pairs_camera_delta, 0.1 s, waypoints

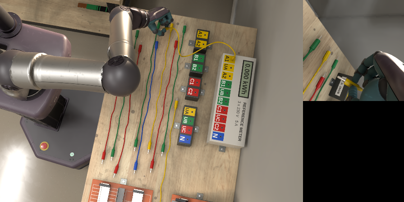R 61 -263 1402, 58 50 64, 43 -86 28, 0, tips 18 35 106, 19 56 108, 7 45 63, -10 43 56, -22 41 51. Base. Camera 1435, -2 -20 -98

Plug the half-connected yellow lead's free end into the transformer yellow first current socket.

position x=+50 y=-4 z=-20 rotation rx=-5.3 ry=+19.8 rz=-23.0 grip=+1 thumb thumb_x=+1 thumb_y=+13 thumb_z=-7 index index_x=+3 index_y=-14 index_z=-10 middle middle_x=+0 middle_y=+0 middle_z=+0 ring ring_x=+0 ring_y=+0 ring_z=+0 little little_x=+1 little_y=-1 little_z=+1 | base forward=+0 left=+0 turn_left=+0.0
